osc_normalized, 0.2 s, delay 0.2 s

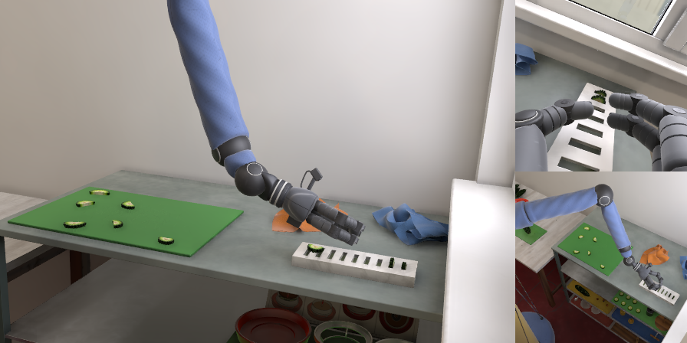R -247 -1107 81, -69 -63 -35, -72 64 27, 18, tips 0 -21 159, 15 19 160, -15 19 160. Base. Camera -1106 -301 515, 82 -51 -26, -52 -85 5

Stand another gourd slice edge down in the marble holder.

[0.043, 0.045, 0.026, 0.174, -0.315, -0.056, 0.40, 0.000, -0.019, -0.006, 0.000, 0.027, 0.000, 0.000, 0.027, 0.000, 0.000, 0.000, 0.000]
